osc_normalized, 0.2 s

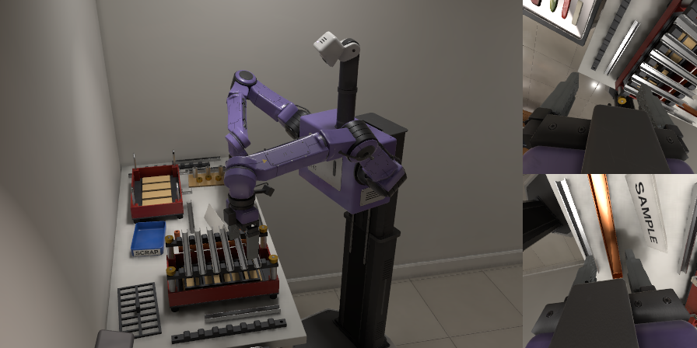R 353 -212 1002, -1 0 -100, 93 -36 -1, 48. L 601 301 1162, 0 0 -100, 0 -100 0, 94. Base. Camera 1119 1344 1975, -43 -78 -46, -87 49 -1

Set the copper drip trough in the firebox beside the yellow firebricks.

[0.000, -0.005, -0.228, 0.000, 0.000, 0.007, -0.01, 0.000, 0.000, 0.000, 0.000, 0.000, 0.000, -1.00, 0.000, 0.000, 0.000]
